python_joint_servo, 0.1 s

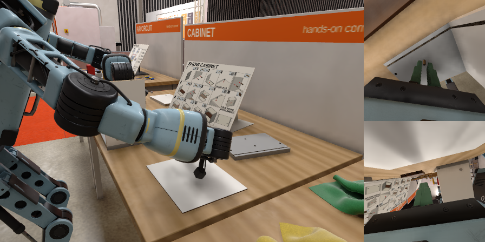R joints 64 58 -57 60 145 -84 68, 481 -373 824, 3 94 -35, -100 3 0, 0. L joints 94 -1 -93 91 69 -88 49, 375 -93 811, 0 1 -100, -71 -71 0, 14. Torso joints 426. Base. Camera 149 -986 1139, 45 83 -33, 88 -48 1
right.servo_j([1.124, 1.021, -1.000, 1.039, 2.539, -1.462, 1.191])
right.gripper.move(0.000)
left.servo_j([1.637, -0.026, -1.627, 1.592, 1.213, -1.543, 0.847])
left.gripper.move(0.014)
torso.move(0.426)
base.move(0.000, 0.000, 0.000)

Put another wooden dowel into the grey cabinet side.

left.gripper.move(0.003)
